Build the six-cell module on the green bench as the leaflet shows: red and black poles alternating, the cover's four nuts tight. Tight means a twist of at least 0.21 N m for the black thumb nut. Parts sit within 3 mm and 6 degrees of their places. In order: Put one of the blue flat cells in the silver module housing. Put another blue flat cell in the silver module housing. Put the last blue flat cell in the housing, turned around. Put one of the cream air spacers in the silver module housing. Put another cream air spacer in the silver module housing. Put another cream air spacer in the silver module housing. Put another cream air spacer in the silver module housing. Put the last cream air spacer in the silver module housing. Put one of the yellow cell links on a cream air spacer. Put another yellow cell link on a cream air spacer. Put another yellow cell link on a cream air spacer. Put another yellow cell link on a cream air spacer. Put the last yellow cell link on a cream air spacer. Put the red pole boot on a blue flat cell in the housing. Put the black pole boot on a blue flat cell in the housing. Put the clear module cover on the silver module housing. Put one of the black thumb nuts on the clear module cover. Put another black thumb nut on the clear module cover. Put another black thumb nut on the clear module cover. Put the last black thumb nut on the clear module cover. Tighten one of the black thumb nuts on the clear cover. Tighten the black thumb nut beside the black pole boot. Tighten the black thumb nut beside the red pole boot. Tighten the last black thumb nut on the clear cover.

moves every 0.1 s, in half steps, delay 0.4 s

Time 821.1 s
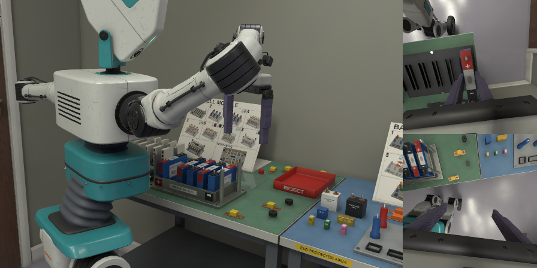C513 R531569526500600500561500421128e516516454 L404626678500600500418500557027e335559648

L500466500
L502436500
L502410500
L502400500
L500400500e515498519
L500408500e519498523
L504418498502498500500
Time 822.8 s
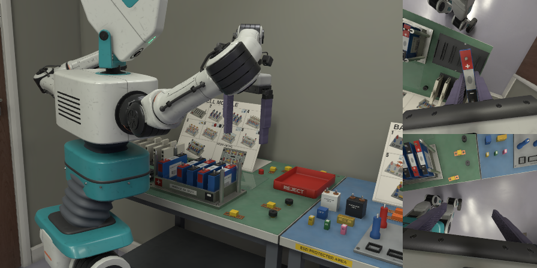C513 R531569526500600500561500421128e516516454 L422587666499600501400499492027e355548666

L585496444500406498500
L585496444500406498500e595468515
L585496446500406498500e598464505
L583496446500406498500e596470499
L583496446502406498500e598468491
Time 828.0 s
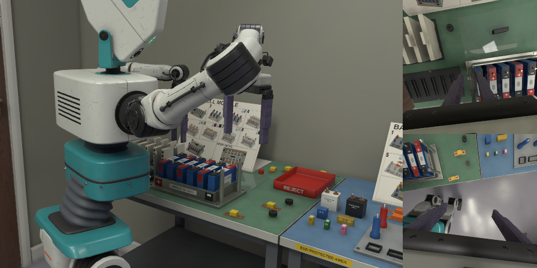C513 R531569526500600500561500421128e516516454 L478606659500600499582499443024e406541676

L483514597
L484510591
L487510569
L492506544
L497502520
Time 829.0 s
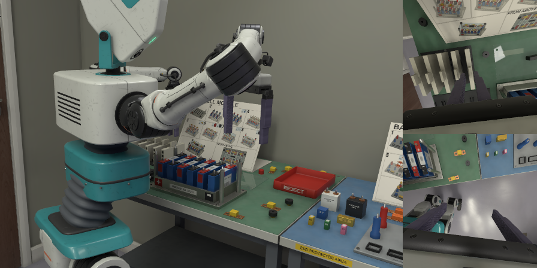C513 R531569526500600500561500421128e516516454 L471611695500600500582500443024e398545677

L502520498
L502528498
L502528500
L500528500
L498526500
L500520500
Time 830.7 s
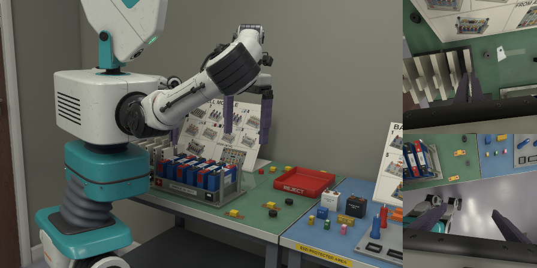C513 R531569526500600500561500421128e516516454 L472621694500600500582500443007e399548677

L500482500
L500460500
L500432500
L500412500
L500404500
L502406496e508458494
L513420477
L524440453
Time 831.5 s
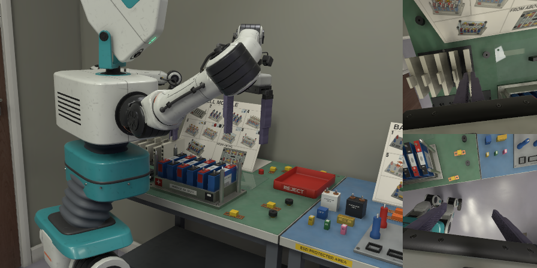C513 R531569526500600500561500421128e516516454 L472610694500600500582500443007e398544677

L537458428
L544470412
L547476404
L547478402
L547486402
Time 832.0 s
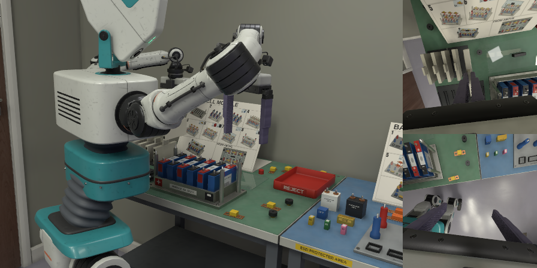C513 R531569526500600500561500421128e516516454 L475589687500600500582500443007e403535675

L549494402
L549498402
L547500402e563480471
L547500402
L547498402
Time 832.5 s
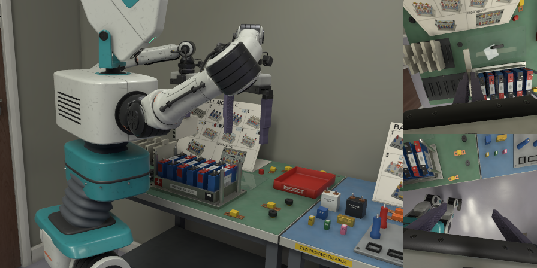C513 R531569526500600500561500421128e516516454 L488583660500600500582500443007e417531671

L549498402
L549498402
L547500400
L547500402
L546510408
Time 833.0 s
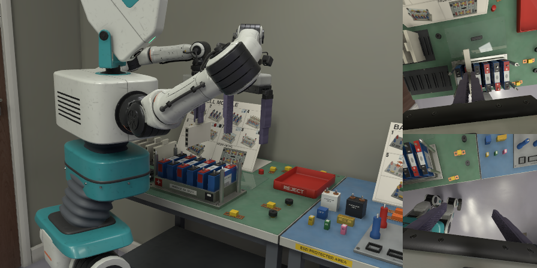C513 R531569526500600500561500421128e516516454 L502583633500600500582501443007e436526661

L542522418
L526532451
L509534482
L502522498
hold
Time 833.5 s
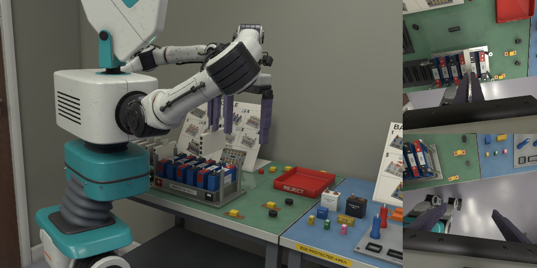C513 R531569526500600500561500421128e516516454 L516585604499600500582501443007e453526645

hold
hold
L498512500
L498526500
L500532500
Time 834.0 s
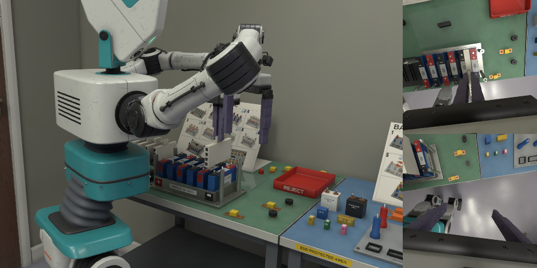C513 R531569526500600500561500421128e516516454 L517590602500600500582500443007e455528644

L500530502
L498534500
L500538500
L500544500
L500548500
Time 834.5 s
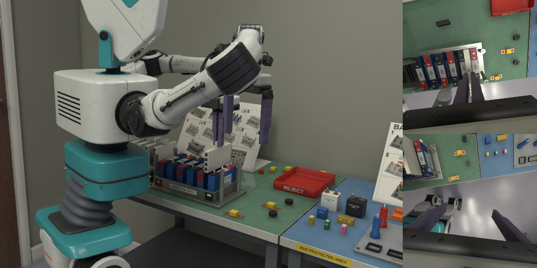C513 R531569526500600500561500421128e516516454 L517597602500600500582500443007e455531645

L500546500
L500542500
L500534500
L500530500
L500520500
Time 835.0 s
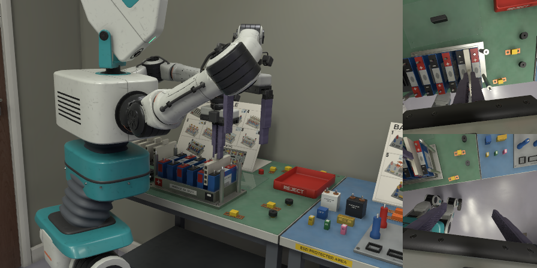C513 R531569526500600500561500421128e516516454 L517609602500600500582500443007e456537646

L500512500500500500515
L500506500
hold
hold
hold
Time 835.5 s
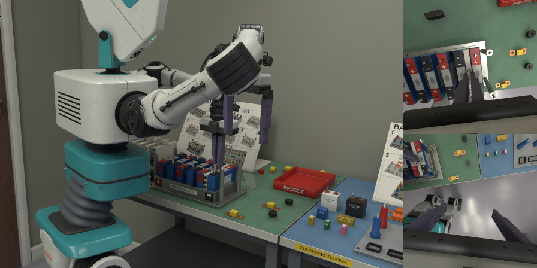C513 R531569526500600500561500421128e516516454 L517616602500600500582500443007e457541646

hold
L500500500
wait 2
L500484500
L498464502
L493440514
L481428531500500500503
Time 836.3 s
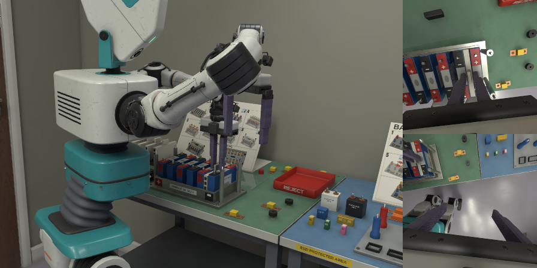C513 R531569526500600500561500421128e516516454 L517616602500600500582500443022e457541646

L469450558
L456482580
L448500593
L448508595500500502503
L448510593500500502503
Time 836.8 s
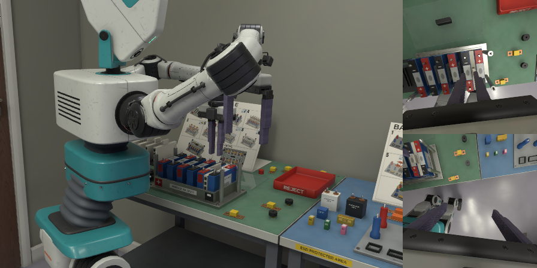C513 R531569526500600500561500421128e516516454 L513602609501600500582500443022e450534652

L448510591502500502503e428504544
L448510593e428502538
L450510592
L448510593
L448510593
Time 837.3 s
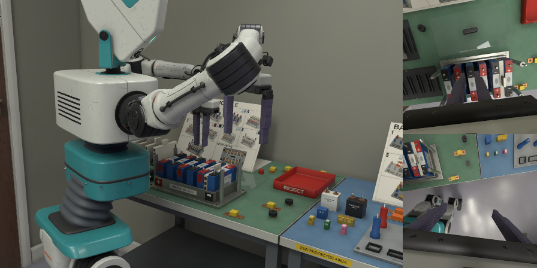C513 R531569526500600500561500421128e516516454 L499604635500600500582500443025e431536667

L448510593500500500500
L450510592
L450510592
L448510593
L448510593e452508504
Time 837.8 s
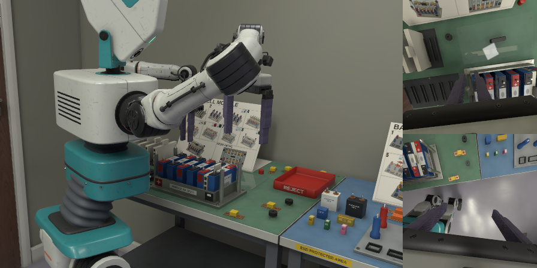C513 R531569526500600500561500421128e516516454 L483607663500600500582500443025e410539675

L448510593e458504502
L450508590
L454508582
L465508562
L478504541
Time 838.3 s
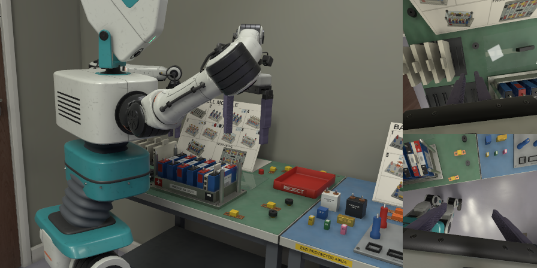C513 R531569526500600500561500421128e516516454 L470609686500600500582500443025e395542677

L491502520
hold
L500500500
hold
L500502500
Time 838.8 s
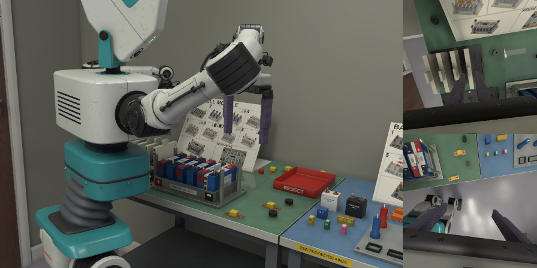C513 R531569526500600500561500421128e516516454 L462611701500600500582500443025e391544677

L502510500
L502520498
L500526498
L500528500
L500528500
L500528500
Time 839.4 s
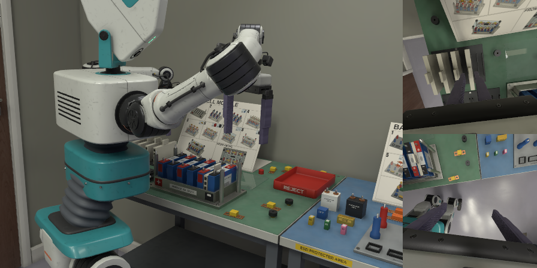C513 R531569526500600500561500421128e516516454 L462613701500600500582500443025e391545677

L500520500
L500510500
L500504500
hold
hold
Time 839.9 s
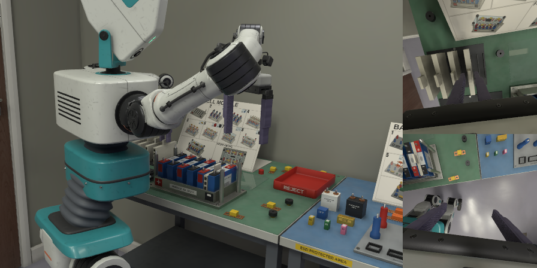C513 R531569526500600500561500421128e516516454 L462621701500600500582500443025e391547677

L500500500500500500475
hold
hold
hold
hold
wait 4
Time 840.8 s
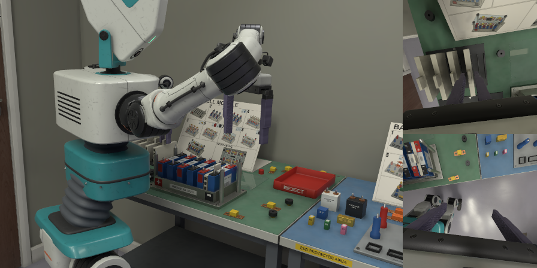C513 R531569526500600500561500421128e516516454 L462621701500600500582500443017e391547677

hold
L500482500
L502460500
L502432500
L500412500e506466498
L500404500e506462496
L502406496
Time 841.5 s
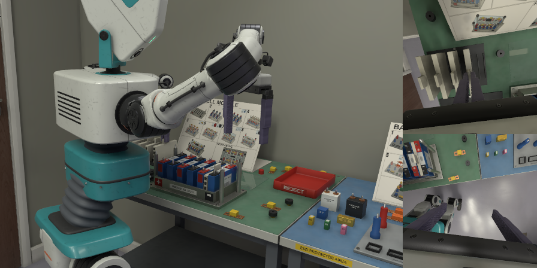C513 R531569526500600500561500421128e516516454 L462615701500600500582500443007e391546677

L511422475
L524442453
L537462428
L546476410
L547484402
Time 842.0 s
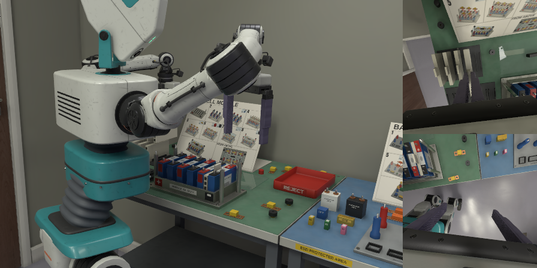C513 R531569526500600500561500421128e516516454 L463593699500600500582500443007e392538676

L547484402e542476492
L547484402
L547484402
L549490402
L549496402
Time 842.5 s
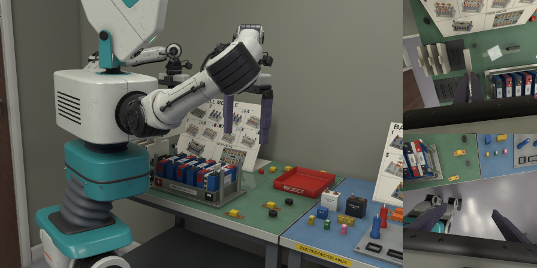C513 R531569526500600500561500421128e516516454 L476585672500600501582501443007e401532675

L547498402
L547498402
L549498402e568480467
L549498402e570482461
L549498402e570484455
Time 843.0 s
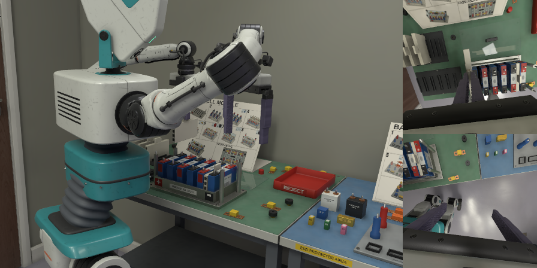C513 R531569526500600500561500421128e516516454 L490583645500600501582501443007e418527670

L547502402
L546510408
L540522418
L526532449
L509534482
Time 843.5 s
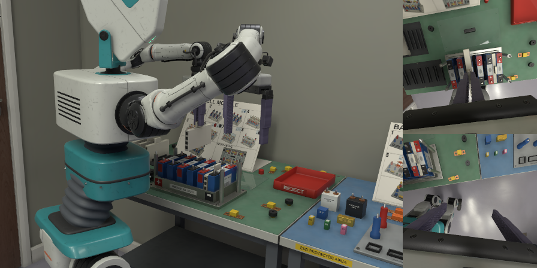C513 R531569526500600500561500421128e516516454 L503583617499600501582501443007e438523658

L502522498
hold
hold
hold
L498512500
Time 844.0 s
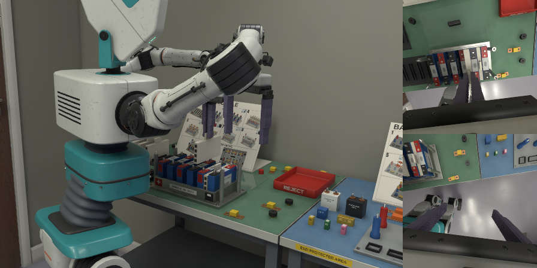C513 R531569526500600500561500421128e516516454 L508590608500600500582500443007e447525652

L498526502
L500532502
L500532500
L500534500
L500538500
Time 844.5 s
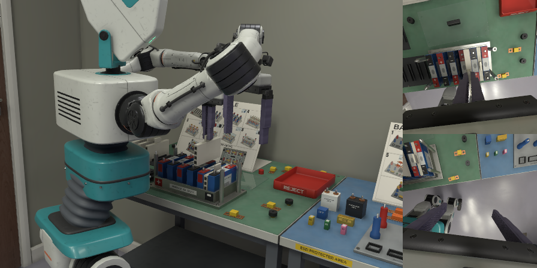C513 R531569526500600500561500421128e516516454 L507593608500600500582500443007e447526652

L500544500
L500546500
L500546500
L498542500
L500536500
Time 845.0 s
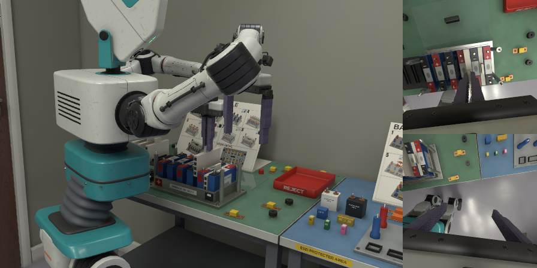C513 R531569526500600500561500421128e516516454 L507605608500600500582500443007e448531653

L500530500
L500520500
L500512500500500500515
L500506500
hold
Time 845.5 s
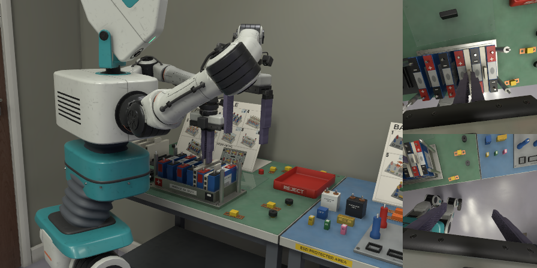C513 R531569526500600500561500421128e516516454 L507615608500600500582500443007e449537654

L500502500
hold
hold
hold
hold
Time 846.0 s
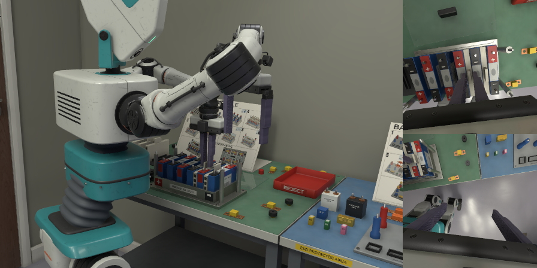C513 R531569526500600500561500421128e516516454 L508616608500600500582500443022e449538654

L500484500
L498464502
L493440514
L484428533500500500503
L467450560
L454480580
L450500592e426500550
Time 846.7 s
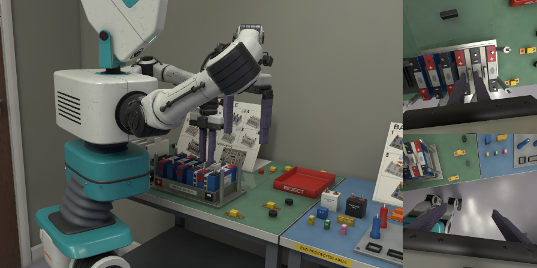C513 R531569526500600500561500421128e516516454 L507609609500600500582500443022e447534655

L448508595500500502503
L448510593
L448512593
L448510593
L448510593500500500500
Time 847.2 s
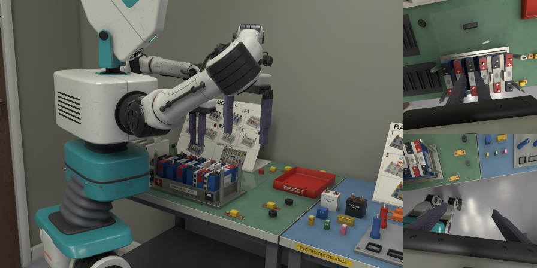C513 R531569526500600500561500421128e516516454 L495603631500600500582500443025e429532667

L450510592
L450510592
L448510593e436510509
L448510593e442506505
L450508592
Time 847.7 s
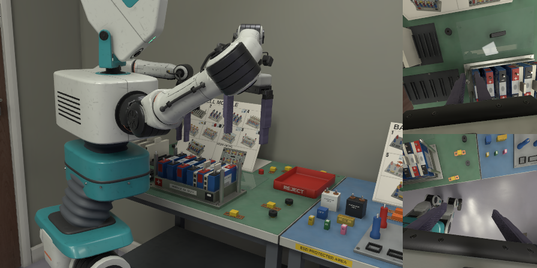C513 R531569526500600500561500421128e516516454 L479606659500600500582499443025e408537675

L448510593
L448510593
L450510592
L450508590
L454508584
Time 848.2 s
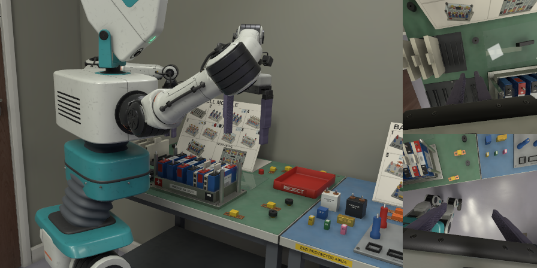C513 R531569526500600500561500421128e516516454 L465609685500600499582500443025e391541676

L465506564
L478504541
L489502519
hold
hold
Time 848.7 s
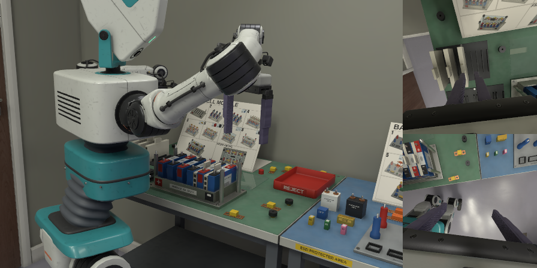C513 R531569526500600500561500421128e516516454 L454611705500600499582499443025e385544676

hold
hold
L502512500
L502522500
L502528500
L502528500
